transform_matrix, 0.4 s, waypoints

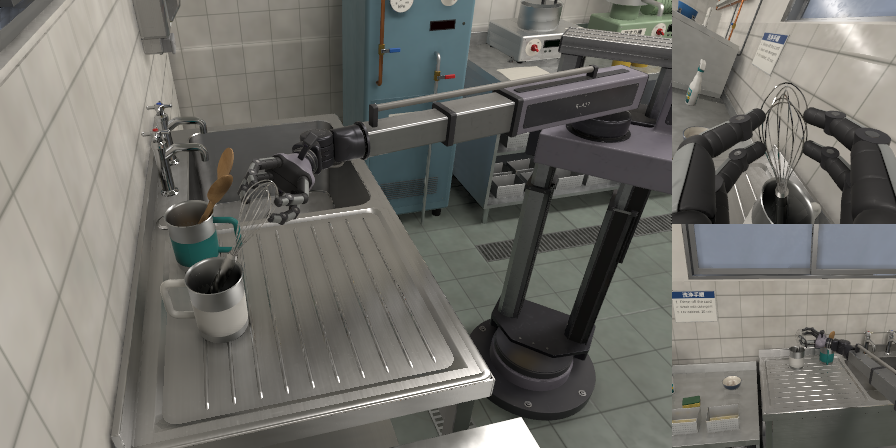R 951 -422 270, 97 20 9, 14 -87 48, 35, tips 19 -24 146, 18 26 146, -18 26 146, -18 -27 146. Camera 1510 76 736, -69 -44 -57, -53 85 -1
matrix: -0.177 0.137 0.975 0.951 0.456 -0.866 0.204 -0.422 0.872 0.480 0.091 0.270; gripper: 0.035; thumb: 0.019 -0.024 0.146; index: 0.018 0.026 0.146; middle: -0.018 0.026 0.146; ring: -0.018 -0.027 0.146

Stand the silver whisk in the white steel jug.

matrix: -0.031 0.202 0.979 0.982 0.477 -0.858 0.192 -0.431 0.878 0.473 -0.070 0.230; gripper: 0.020; thumb: 0.019 -0.006 0.139; index: 0.018 -0.002 0.135; middle: -0.018 -0.001 0.136; ring: -0.018 0.001 0.135
